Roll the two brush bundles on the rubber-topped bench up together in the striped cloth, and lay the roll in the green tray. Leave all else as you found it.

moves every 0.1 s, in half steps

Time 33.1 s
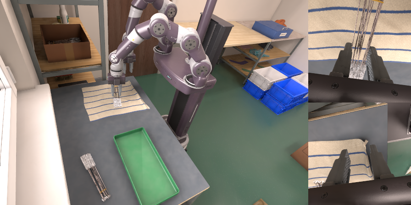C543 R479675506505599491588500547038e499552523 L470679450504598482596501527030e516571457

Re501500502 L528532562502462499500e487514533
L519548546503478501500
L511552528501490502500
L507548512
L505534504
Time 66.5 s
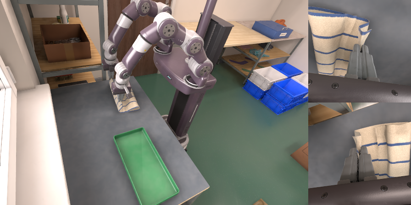C543 R456674488498599515593497537006e493564506 L478675437495598519407502463002e522562438

R573470527485502486500 L592474537513500495500
R567482524478502482500 L595488538516500496500
R560492521473502481500 L592506537516500496500
R556498521471504482500 L586522534517500497500
R555500519470504483500 L574538529512498498500e499514487
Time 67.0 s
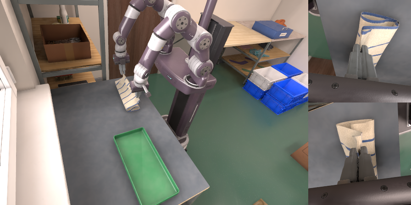C543 R473670494512599495593491536006e499555518 L503674447497595532408510463002e532556438

R555502519470504483500 L562548524510498497500e482528485
R553512520473504485500e503502521 L548554516e480538486
R556524521479502487500 L534552511502500499500
R556536521488502491500 L522540506
R551546521494500494500 L513524502499502498500
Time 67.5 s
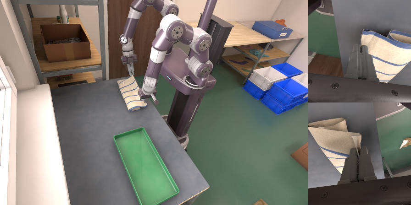C543 R487674499524594475592487536006e499557525 L513686452498593537408513463002e528564435

R543552519497500495500 L507512501
R531550514 L502504499500500500500
R521538509502500499500
R512524505502500499520 L503498501500500500524
L503498501
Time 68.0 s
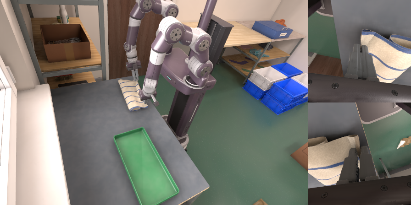C543 R495687503527593474592484537023e496566525 L515688452499593537408514463006e527566435

R503502501
hold
R503498501
R509496504 L509496504
R518490508 L518492508
